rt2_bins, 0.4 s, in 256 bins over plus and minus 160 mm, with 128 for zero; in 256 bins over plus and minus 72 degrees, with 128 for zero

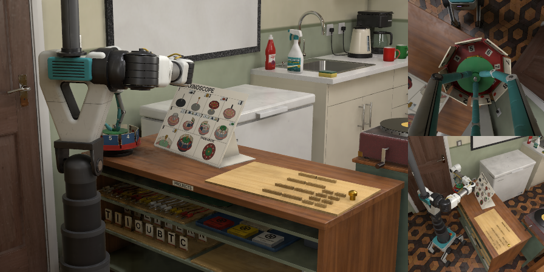R 582 113 924, -1 -1 -100, 51 86 -1, 21, tips 0 -18 199, 14 8 199, -16 8 199. Base. Camera -1814 -867 1543, 94 24 -25, 24 -97 0

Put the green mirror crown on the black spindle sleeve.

0 128 128 138 128 128 128 208 128 123 128 133 131 128 123 131 128 128 128 128
